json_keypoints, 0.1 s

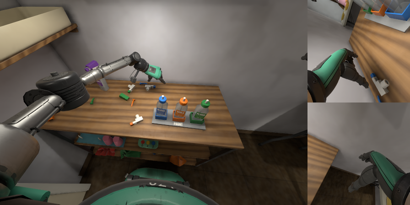R 490 -498 351, 0 0 -100, 99 -17 0, 96, tips 15 -12 123, 21 106 124, 4 106 125, -13 107 122, -28 104 102. L 667 53 93, 42 -8 -90, 15 99 -2, 66, tips 15 8 124, 15 -102 125, 6 -44 74, -10 -40 66, -22 -39 59. Base. Camera 127 9 545, 62 8 -78, 11 -99 -1
{"right": {"points": [489.8, -498.1, 471.1, 432.4, -488.0, 351.2, 546.7, -508.0, 351.0], "thumb": [15.0, -12.0, 123.1], "index": [21.1, 105.6, 124.2], "middle": [4.0, 106.3, 125.3], "ring": [-12.5, 106.7, 121.6], "little": [-28.1, 104.4, 102.2]}, "left": {"points": [617.2, 63.0, 201.2, 673.6, 95.6, 91.6, 660.9, 10.4, 93.6], "thumb": [15.1, 8.3, 123.9], "index": [15.2, -101.9, 125.0], "middle": [6.0, -43.8, 74.0], "ring": [-9.5, -40.0, 65.5], "little": [-21.5, -39.2, 59.3]}, "base": [0.0, 0.0, 0.000]}

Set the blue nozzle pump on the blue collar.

{"right": {"points": [489.8, -498.4, 471.0, 432.4, -488.3, 351.1, 546.6, -508.3, 350.9], "thumb": [14.9, -12.0, 123.1]}, "left": {"points": [630.8, 90.0, 172.2, 689.4, 129.2, 66.0, 684.9, 43.2, 66.7], "thumb": [15.0, 8.5, 124.8], "index": [15.2, -102.0, 125.2], "middle": [6.2, -43.9, 74.6], "ring": [-9.5, -40.0, 65.6], "little": [-21.3, -39.2, 59.1]}}
